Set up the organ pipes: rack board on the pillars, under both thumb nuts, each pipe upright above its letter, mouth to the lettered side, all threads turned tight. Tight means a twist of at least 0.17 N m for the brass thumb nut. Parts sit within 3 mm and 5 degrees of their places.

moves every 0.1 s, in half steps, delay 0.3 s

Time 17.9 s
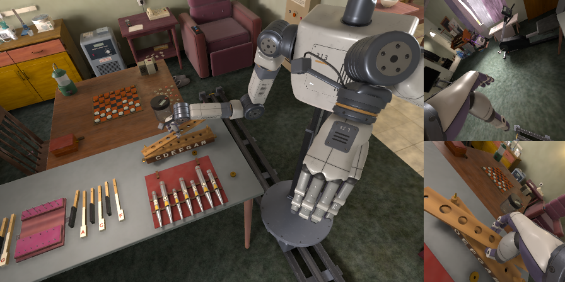C548 R433717465501600499437501578039t515519624i524573625m507573625r490543556l478542551e529683466 L536595307500600500558500581096t515512623i521394624m504394625r487393622l472396602e625579307

R499502508500524500500t501522495
R500502504500514500500t502523494i499488497m500489496
Rt502524494i499487497
hold
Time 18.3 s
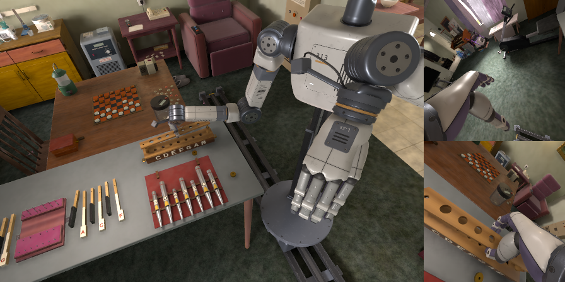C548 R433718468501600499462501592039t515519624i524573625m506573625r490543556l478542551e525683459 L536595307500600500558500581096t515512623i521394624m504394625r487393622l472396602e625579307

Rt502525493m499488496
hold
hold
hold
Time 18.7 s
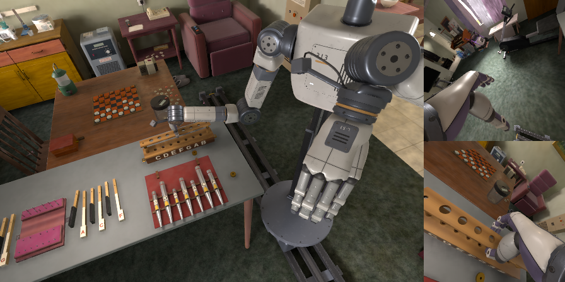C548 R433718468501600499466501594038t515519624i524572625m507573625r490543556l478542551e524682458 L536595307500600500558500581096t515512623i521394624m504394625r487393622l472396602e625579307

hold
R504504501t502526493i498487497
R504510501499500502500
R504512501
R502512501e503500508
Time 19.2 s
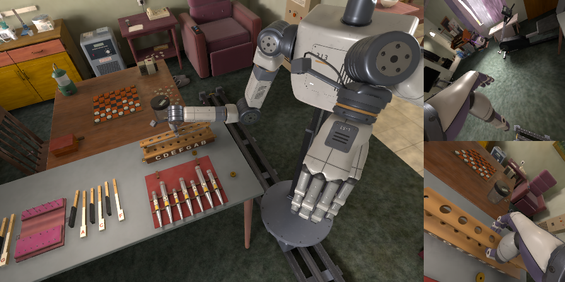C548 R433718468501600499466501594038t515519624i524572625m506572625r490543556l478542551e524682458 L536595307500600500558500581096t515512623i521394624m504394625r487393622l472396602e625579307

R502512501
R500510500
R500506500
hold
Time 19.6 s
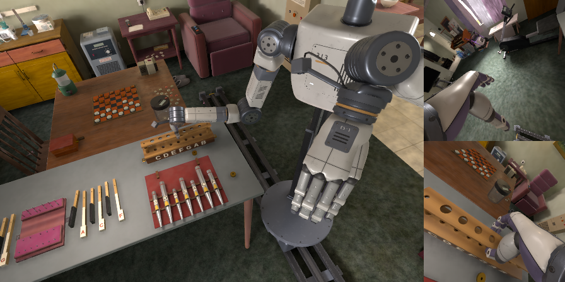C548 R434721469500600499466501594038t515519624i523572625m506572625r490543556l478542551e525683459 L536595307500600500558500581096t515512623i521394624m504394625r487393622l472396602e625579307

hold
R500506500
R500514500t501519496i499490498m500491497
R500518500t500507499i500497499m500497499
R500516500t500499500i500501500m500501500
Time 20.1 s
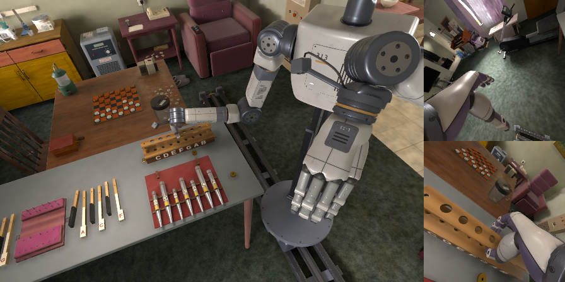C548 R434722469500600499466501594038t515519624i523572625m506572625r490543556l478542551e525683459 L536595307500600500558500581096t515512623i521394624m504394625r487393622l472396602e625579307

R500516500t500497500i500504500m500503500
R500506500t500496500i500505500m500505500
Rt500494500i500508500m500508500r500499502l501498502
Ri500506500m500506500r500498506l501497503
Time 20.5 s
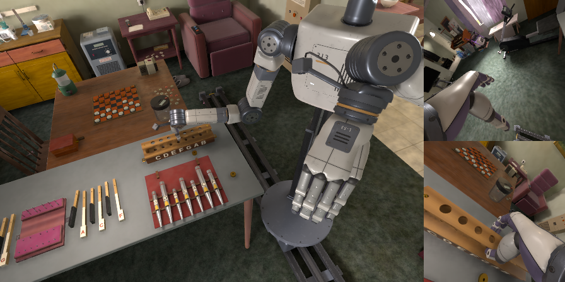C548 R434724469500600498466501594040t515518624i524573625m506573625r490543556l478542551e525683459 L536595307500600500558500581096t515512623i521394624m504394625r487393622l472396602e625579307

Rt500498500i500503500r500499504l500499504
Rr500499503l500499503
Rr500500502l500500502
Rl500500502
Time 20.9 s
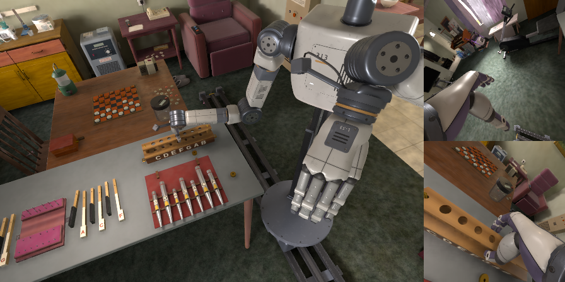C548 R434725469500600499466501594052t514513624i524580625m506579625r490542557l478541552e525683459 L536595307500600500558500581096t515512623i521394624m504394625r487393622l472396602e625579307

Rr500500502l500500502
Rr500500502
Rl501500502
R500492500r499500502
R500476500l500500502
R498452499l500500501
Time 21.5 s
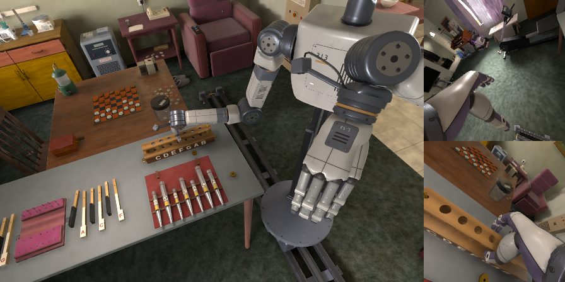C548 R434725469500600499466501594054t514512624i524581625m506581625r490541563l478539557e525683459 L536595307500600500558500581096t515512623i521394624m504394625r487393622l472396602e625579307

R500426500r500499501l500500501
R500422500
R500438500
R500462500
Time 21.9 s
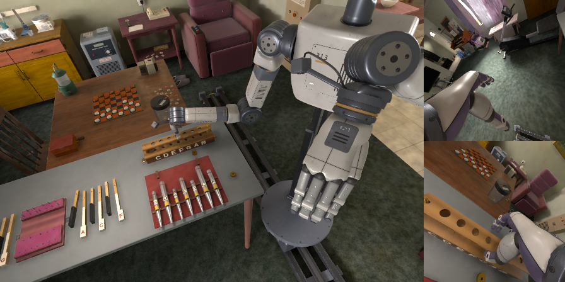C548 R434719469500600498466501594054t514512624i524581625m506581625r490541565l478539559e525683459 L536595307500600500558500581096t515512623i521394624m504394625r487393622l472396602e625579307

hold
hold
hold
hold
